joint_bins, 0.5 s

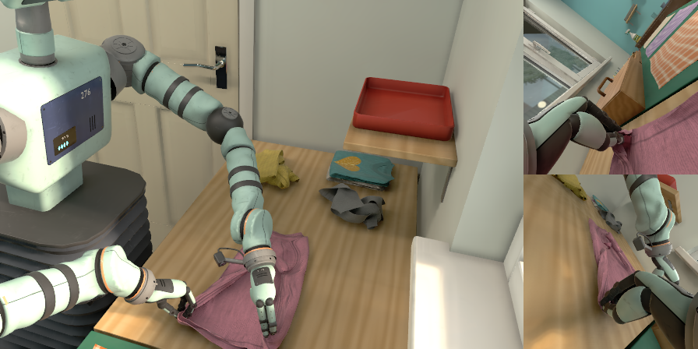R joints 52 70 -80 128 30 -46 72, 394 -159 27, 7 6 -100, 77 63 9, 0, tips 13 40 101, 19 44 104, 4 48 104. L joints 76 14 -83 59 43 -11 33, 581 -156 49, 29 -33 -90, -41 80 -43, 0, tips 13 -30 105, 18 -42 105, 4 -39 105. Torso joints 228. Base. Camera 719 -689 723, -24 82 -52, 95 30 2

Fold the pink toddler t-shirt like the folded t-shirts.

128 128 128 128 128 128 128 0 128 128 128 128 128 128 128 128 128 141 126 96 127 144 146 126 0 128 128 128 128 128 128 128 128 128 128 128 128 128
